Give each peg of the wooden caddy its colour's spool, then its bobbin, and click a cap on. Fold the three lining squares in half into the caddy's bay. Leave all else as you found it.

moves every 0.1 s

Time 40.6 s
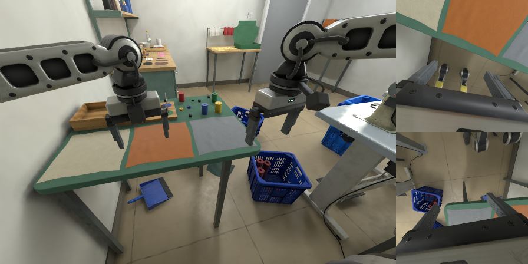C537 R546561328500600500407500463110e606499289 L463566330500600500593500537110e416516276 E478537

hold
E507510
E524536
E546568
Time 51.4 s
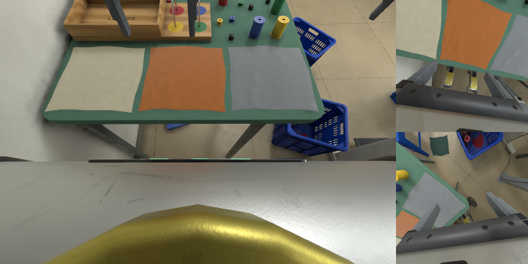C569 R604551328500600500582500443110e626510261 L482548320500600500600500500110e431461279 E500569

B544502538
B532501528
B518500515
R501499498 L501499498
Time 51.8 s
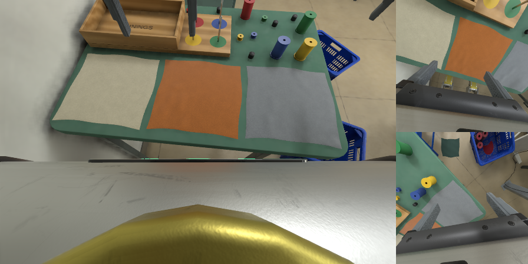C569 R605551328500600500582500443110e626510260 L482548320500600500600500500110e431461279 E500569

hold
hold
hold
L500501501
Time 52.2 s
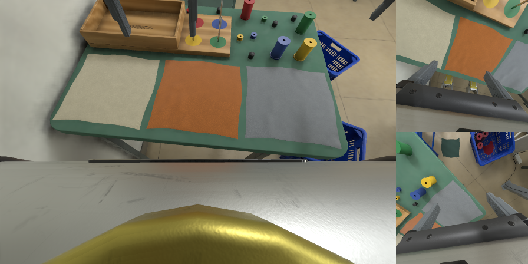C569 R605551328500600500582500443110e626510261 L482547320500600500600500500110e431461280 E500569

hold
hold
hold
B501500501
B502500503
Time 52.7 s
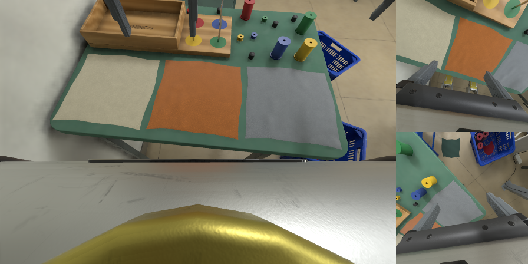C569 R605551328500600500582500443110e626510261 L482547320500600500600500500110e431461280 E500569

B504500506
B505500508
B507500509
B508500510
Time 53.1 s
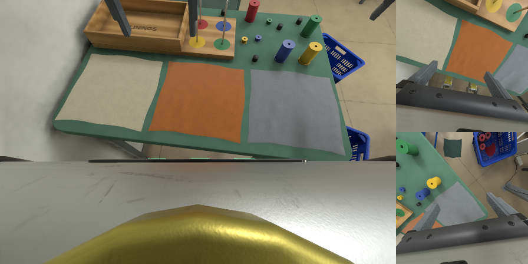C569 R605551328500600500582500443110e626510260 L482547320500600500600500500110e431461280 E500569

B509500511
B509500512
B509500513
B510500514
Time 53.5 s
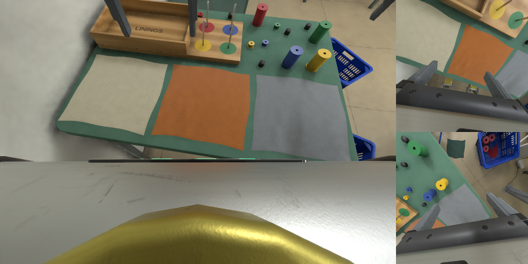C569 R605551328500600500582500443110e626510260 L482548320500600500600500500110e431461280 E500569

B511500514
B511500514
B510501514
B509501514
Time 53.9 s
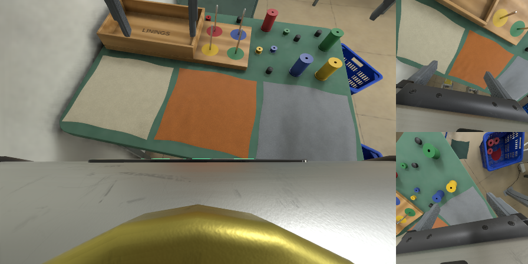C569 R605551328500600500582500443110e626510261 L482548320500600500600500500110e431461280 E500569

B509500513
B509500511
B508500510
B506500509
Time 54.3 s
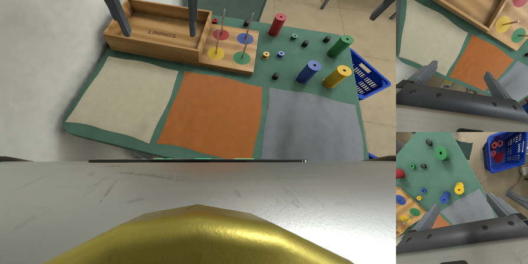C569 R605551328500600500582500443110e626510260 L482548320500600500600500500110e431461279 E500569

B505500508
B504500506
B503500503
hold
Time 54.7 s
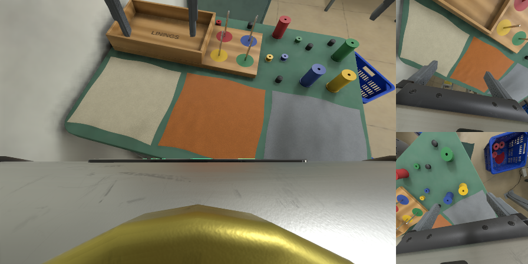C569 R605551328500600500582500443110e626510261 L482548320500600500600500500110e431461280 E500569

hold
hold
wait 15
E488488
E462464
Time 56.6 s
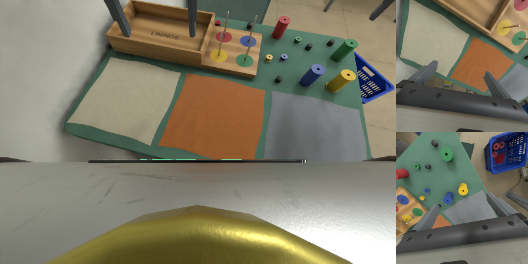C568 R604551329500600500583500444110e626510262 L481548319500600500600500501110e431461279 E499568

E431434
E409413
E407411
E427430
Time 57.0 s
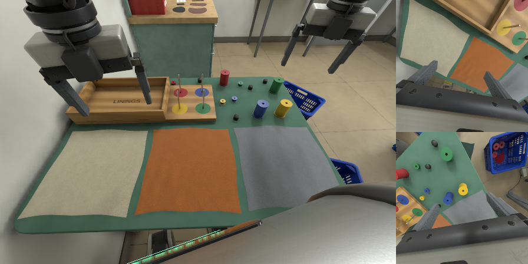C550 R569556352500600500596500474110e611515296 L456553304500600500594500534110e421466249 E481550

hold
hold
hold
hold
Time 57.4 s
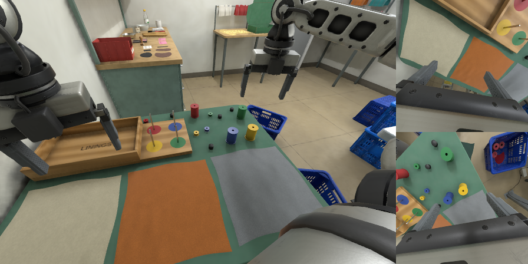C542 R550559359500600500599500488110e601518310 L446555294500600500588500547110e419469235 E472542

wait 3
B500500501
B500500504
B500500508
B500500512
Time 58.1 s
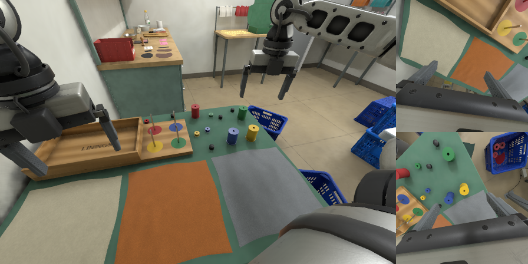C542 R550559359500600500599500488110e601518310 L446555294500600500588500547110e419469235 E472542

B500500514
B500500514
B500500511
B500500506
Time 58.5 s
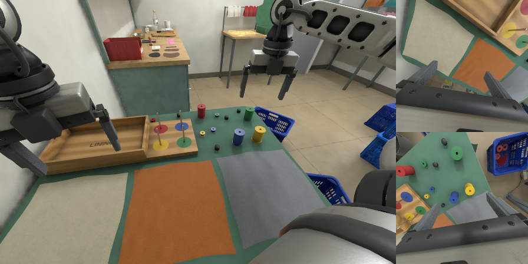C542 R550559359500600500599500488110e601518310 L446555294500600500588500547110e419469235 E472542

hold
hold
hold
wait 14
R501505499500499500495
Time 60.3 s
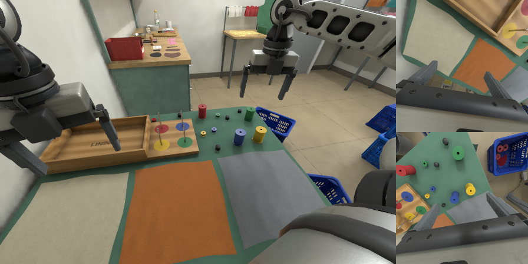C542 R550559359500600500599500488110e601518310 L446555294500600500588500547110e419469235 E472542

R503511497500499500481
R506519495500498500500
R508526493500497500484
R509532491500496500500
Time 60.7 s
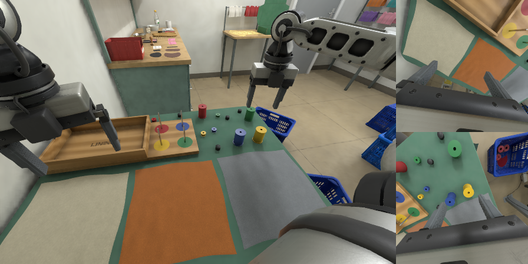C542 R553568357500600500600500492075e604521307 L446555294500600500588500547110e419469235 E472542

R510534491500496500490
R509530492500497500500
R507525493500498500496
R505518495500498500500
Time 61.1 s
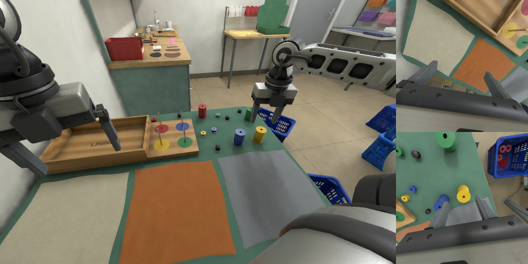C542 R556580353500600500600500496061e608527303 L446555294500600500588500547110e419469235 E472542

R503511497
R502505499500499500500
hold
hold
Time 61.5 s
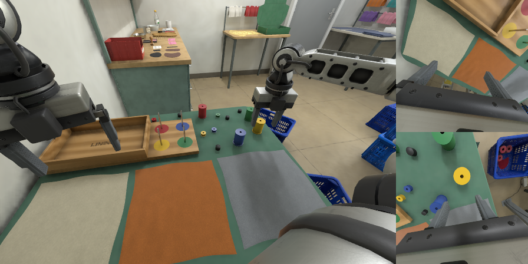C542 R557582353500600500600500498061e608528302 L446555294500600500588500547110e419469235 E472542

hold
hold
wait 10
R501500504
R502501509500499500500
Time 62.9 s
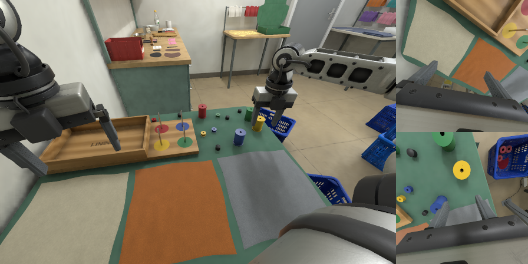C542 R557582354500600500600500498061e608527302 L446555294500600500588500547110e419469235 E472542

R504501515500498500500
R505501520500497500500
R506501525500496500500
R507501526500496500500
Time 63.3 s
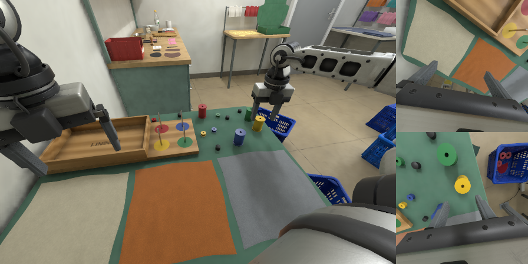C542 R560583363500600500600500503061e605525306 L446555294500600500588500547110e419469235 E472542

R506505522500496500500
R504511517
R502519510501499500500e494498506
R501525504
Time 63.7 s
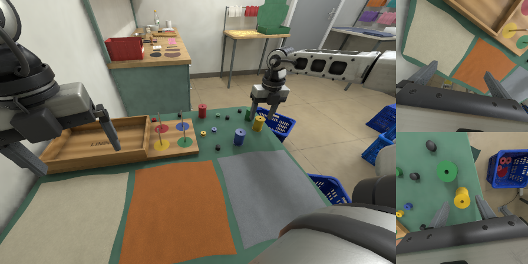C542 R561589369500600500600500506061e601524310 L446555294500600500588500547110e419469235 E472542

R500524501
R500520500
R500514500
R500509499
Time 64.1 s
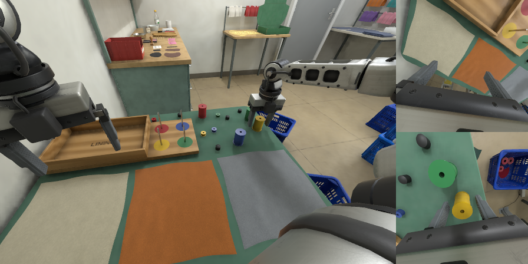C542 R561596369500600500600500506061e601525311 L446555294500600500588500547110e419469235 E472542

R500504500
R500501500
R500500500
hold
R500500500500500500467
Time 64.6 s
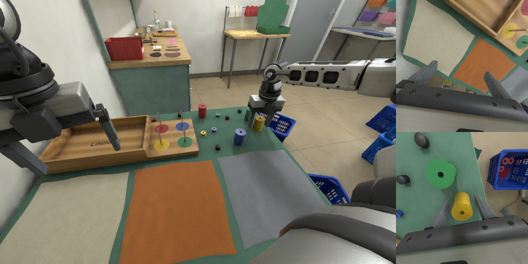C542 R561597369500600500600500506061e601525311 L446555294500600500588500547110e419469235 E472542

hold
hold
hold
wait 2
R500494500500500500490
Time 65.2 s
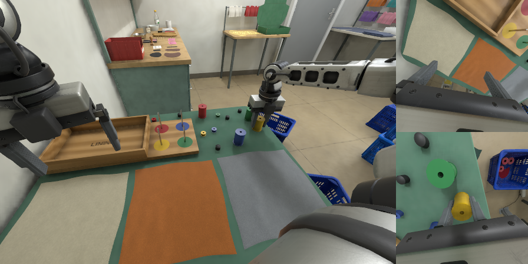C542 R561597369500600500600500506035e601525311 L446555294500600500588500547110e419469235 E472542

R500487500
R500476500
R498468499
R492465498
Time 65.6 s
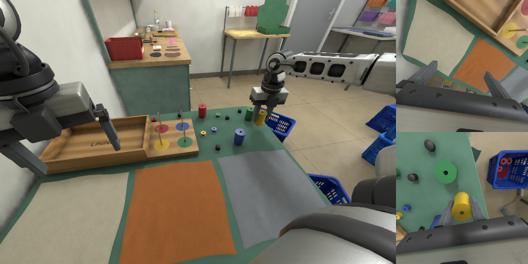C542 R561588369500600500600500506035e602524310 L446555294500600500588500547110e419469235 E472542

R484466496
R475469493
R469472491e489484508
R467473491e486483510
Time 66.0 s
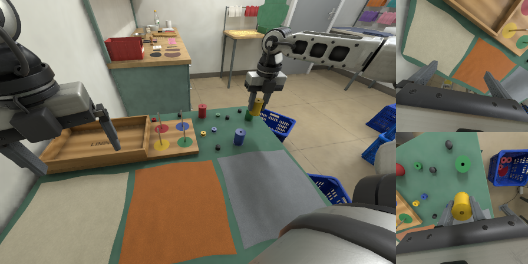C542 R551574366500600500600500506035e599520312 L446555294500600500588500547110e419469235 E472542

R466474491
R465480490
R463486490
R460493489
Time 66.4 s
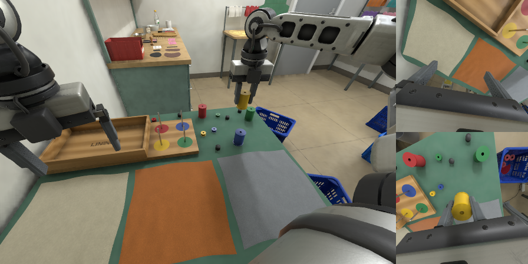C542 R536565362500600500600500506035e592514317 L446555294500600500588500547110e419469235 E472542

R458497488
R458500488
R458500488e473489512
R458500488e471488511
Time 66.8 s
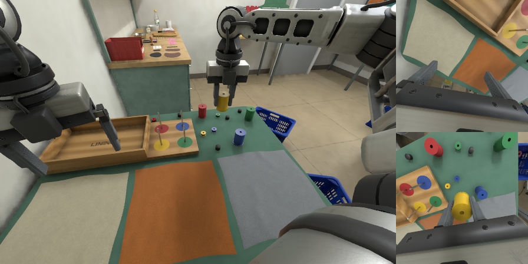C542 R518565357500600500600500506035e581510322 L446555294500600500588500547110e419469235 E472542

R458500488
R458500488
R458500488
R458499487
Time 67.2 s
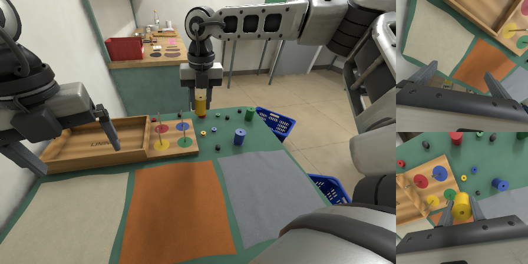C542 R502565352500600500600500506035e567506326 L446555294500600500588500547110e419469235 E472542

R459500487
R459500488
R458500488e462495502
R458502488e462496500
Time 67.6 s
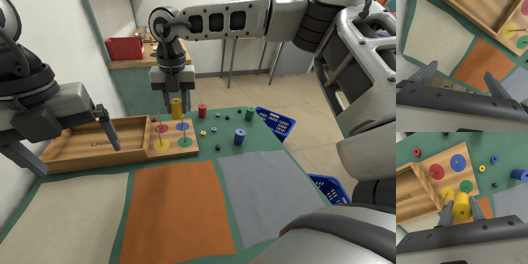C542 R481565346500600500600500506035e551504328 L446555294500600500588500547110e419469235 E472542

R461505488e464499499
R471510491
R482514494
R491514497
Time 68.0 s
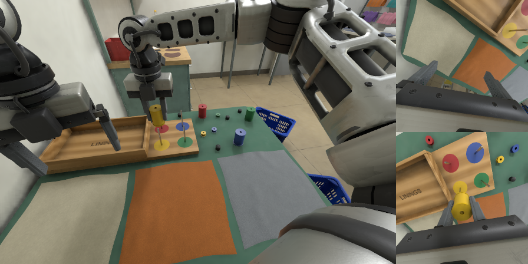C542 R468569342500600500600500506035e539505328 L446555294500600500588500547110e419469235 E472542

R496510499
R499505500
hold
R500500500
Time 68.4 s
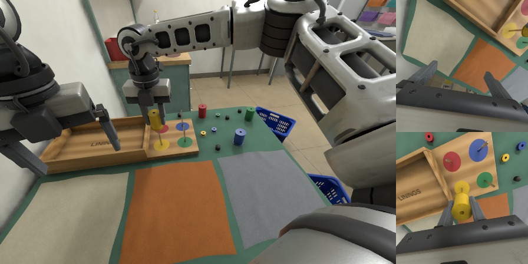C542 R467571342500600500600500506035e538507328 L446555294500600500588500547110e419469235 E472542

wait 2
R500501500
R500502501
R500504501
R500505500
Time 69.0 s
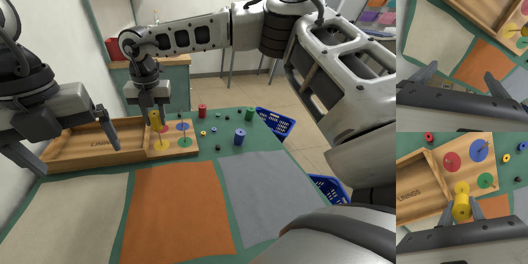C542 R467573342500600500600500506035e537507329 L446555294500600500588500547110e419469235 E472542

R500505500
R500505500
R500506500
R500506500
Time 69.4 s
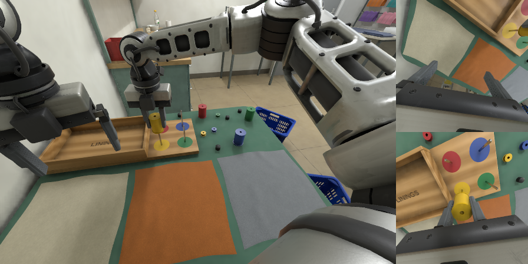C542 R467575342500600500600500506035e537508329 L446555294500600500588500547110e419469235 E472542

R500506500
R500505500
R500505500
R500506500
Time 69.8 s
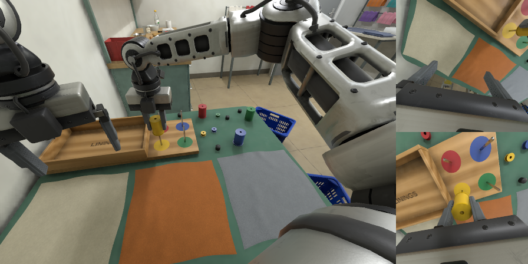C542 R467578342500600500600500506035e537509329 L446555294500600500588500547110e419469235 E472542

R500506500
R500506500
R500506500
R500506499
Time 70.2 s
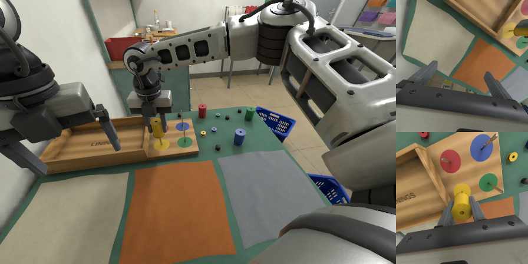C542 R467580342500600500600500506035e537511330 L446555294500600500588500547110e419469235 E472542

R500505499
R500505500
R500506501
R500506500
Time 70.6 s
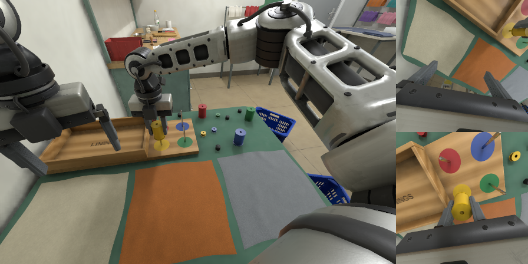C542 R467583342500600500600500506035e537512330 L446555294500600500588500547110e419469235 E472542

R500505500
R500505500
R500506500
R500506500
